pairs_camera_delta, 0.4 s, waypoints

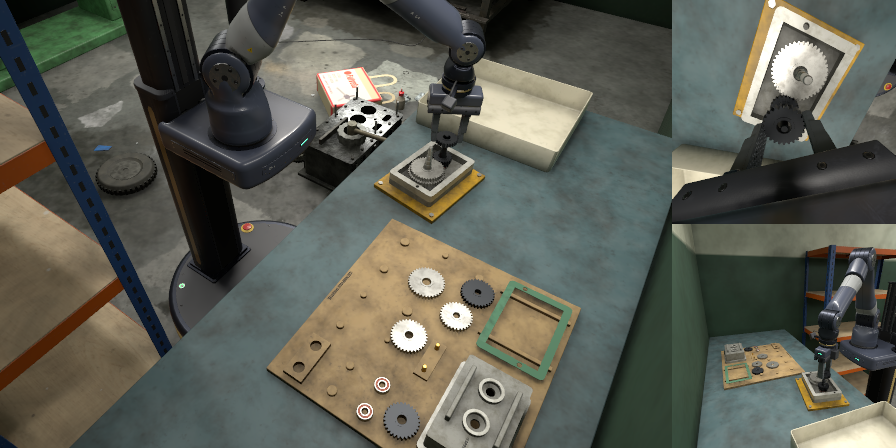R 255 -203 1127, 0 68 73, -100 -6 6, 49. Base. Camera 811, 0 -68 -73

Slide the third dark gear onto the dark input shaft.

position x=+0 y=+22 z=+24 rotation rx=+0.0 ry=+0.1 rz=-0.1 grip=-10 | base forward=+0 left=+0 turn_left=+0.0
